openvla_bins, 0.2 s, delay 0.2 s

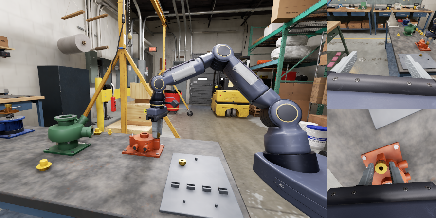R -29 111 699, -1 99 17, -43 14 -89, 34. L 410 -57 51, -95 18 24, 23 -8 97, 110. Base. Camera 1145, 2 -99 -17

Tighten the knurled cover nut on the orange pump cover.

128 128 128 128 131 128 42 128 128 128 128 128 128 255 128 128 128
